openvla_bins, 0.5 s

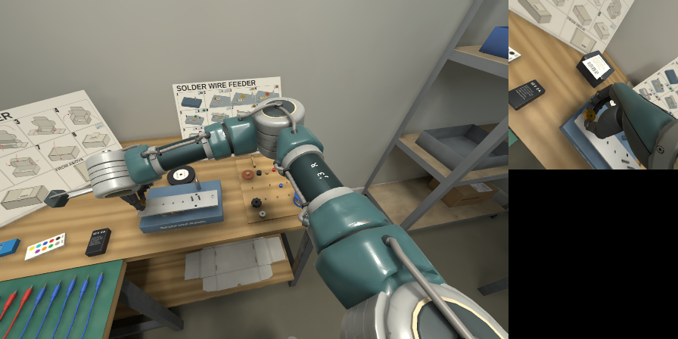R -321 91 555, 0 72 70, -50 -60 62, 16, tips 15 29 124, 24 60 125, 7 60 126, -10 43 56, -22 42 51. Base. Head -31 44. Camera 554, 0 -72 -70

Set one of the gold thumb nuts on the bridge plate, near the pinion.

128 133 132 128 128 128 3 128 131 127 128 126 128 128 126 127 128 128 128 128 128 128 128 128 128 128 128
